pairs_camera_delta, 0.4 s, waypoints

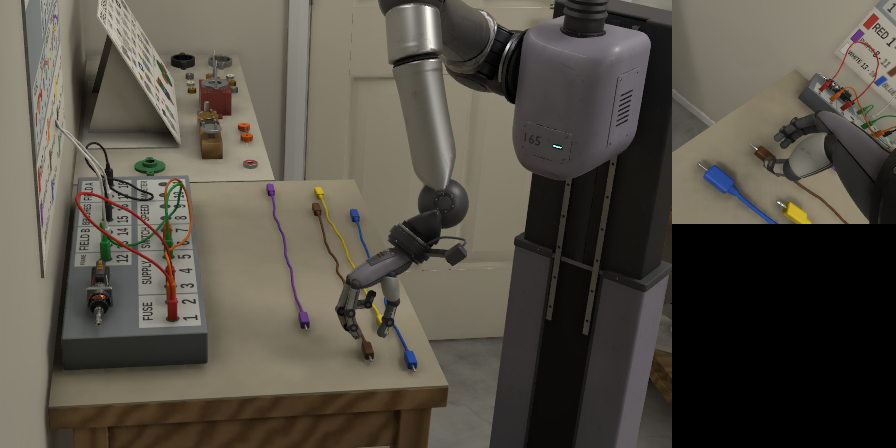R 45 145 1539, -6 98 19, -98 -2 -20, 23, tips 13 21 104, 20 57 105, 5 57 106, -8 34 55. Base. Camera 1700, 5 -90 -42

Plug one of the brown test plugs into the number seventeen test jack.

position x=-2 y=+23 z=+11 rotation rx=+0.3 ry=-0.1 rz=+0.3 grip=-1 thumb thumb_x=-1 thumb_y=+0 thumb_z=+0 index index_x=+0 index_y=+1 index_z=-1 middle middle_x=+0 middle_y=+0 middle_z=+0 ring ring_x=-1 ring_y=-1 ring_z=+0 | base forward=+0 left=+0 turn_left=+0.0
